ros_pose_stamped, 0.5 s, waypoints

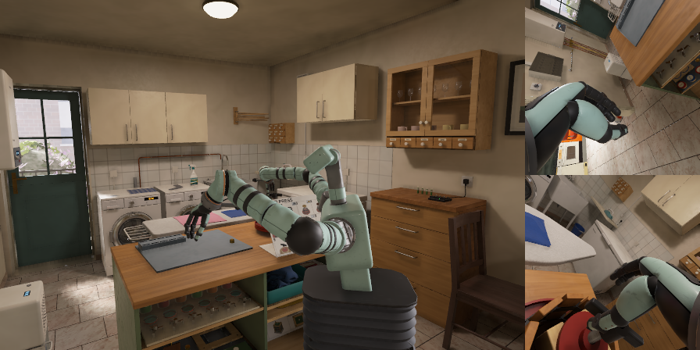R 468 -726 1108, -1 -29 -96, -12 -95 29, 66, tips 13 0 105, 17 79 106, 3 79 105. L 496 387 1169, 19 30 -93, -85 53 -1, 15, tips 13 -26 105, 17 -54 105, 4 -53 105. Base. Camera 87 1262 1474, 21 -97 -12, -98 -21 -1
right_pose: {position: {x: 0.4676, y: -0.7263, z: 1.1081}, orientation: {x: 0.987, y: -0.061, z: 0.006, w: 0.147}}
right_gripper: {position: 0.0664}
right_thumb: {thumb_x: 0.0129, thumb_y: -0.0001, thumb_z: 0.1046}
right_index: {index_x: 0.0174, index_y: 0.0791, index_z: 0.1058}
right_middle: {middle_x: 0.0034, middle_y: 0.0787, middle_z: 0.1052}
left_pose: {position: {x: 0.4958, y: 0.3870, z: 1.1693}, orientation: {x: -0.479, y: 0.859, z: 0.084, w: 0.160}}
left_gripper: {position: 0.0150}
left_thumb: {thumb_x: 0.0130, thumb_y: -0.0257, thumb_z: 0.1046}
left_index: {index_x: 0.0174, index_y: -0.0536, index_z: 0.1053}
left_middle: {middle_x: 0.0036, middle_y: -0.0530, middle_z: 0.1048}
base: {forward: 0.0000, left: 0.0000, turn_left: 0.000}

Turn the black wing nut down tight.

right_pose: {position: {x: 0.4286, y: -0.7809, z: 1.1058}, orientation: {x: 0.987, y: -0.059, z: 0.009, w: 0.149}}
right_gripper: {position: 0.0656}
right_thumb: {thumb_x: 0.0129, thumb_y: 0.0011, thumb_z: 0.1043}
right_index: {index_x: 0.0171, index_y: 0.0793, index_z: 0.1057}
right_middle: {middle_x: 0.0034, middle_y: 0.0791, middle_z: 0.1052}
left_pose: {position: {x: 0.4954, y: 0.3869, z: 1.1695}, orientation: {x: -0.479, y: 0.859, z: 0.083, w: 0.160}}
left_gripper: {position: 0.0149}
left_thumb: {thumb_x: 0.0131, thumb_y: -0.0250, thumb_z: 0.1038}
left_middle: {middle_x: 0.0036, middle_y: -0.0528, middle_z: 0.1048}
